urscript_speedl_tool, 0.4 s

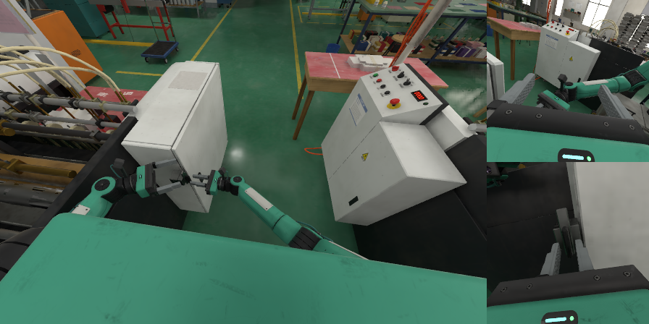R -233 677 383, -99 0 15, 15 1 99, 26. L -250 506 316, 92 7 38, 38 -12 -92, 110. Camera 1499, 0 81 58, 100 0 0

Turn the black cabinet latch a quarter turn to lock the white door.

speedl(in_tool([0.000, 0.000, 0.039, 0.00, 0.00, 0.00]), a=5) # right
rq_move(194) # right
speedl(in_tool([0.000, 0.000, -0.001, 0.00, 0.00, 0.00]), a=5) # left
rq_move(0) # left
